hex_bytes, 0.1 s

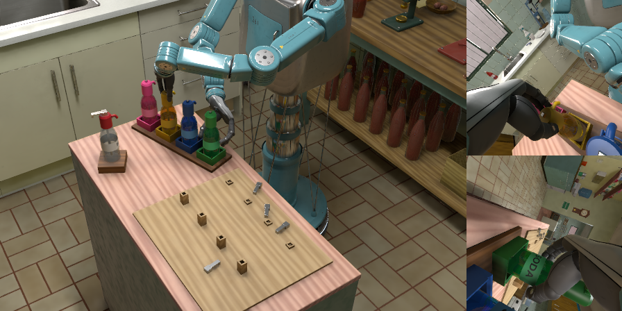R -65 1126 1459, -47 42 -78, 86 0 -52, 67, tips 15 6 124, 21 88 126, 4 88 125. L -218 1039 1585, 0 100 -1, 40 -1 -92, 30, tips 16 -20 124, 24 -64 126, 7 -65 125. Base. Camera 2098, 0 63 77, 100 0 0

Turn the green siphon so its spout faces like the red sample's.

8008008008008008004D9800800800800800800800800800800800800801800820D837FC84180E80D7D280A8047E880B800800800
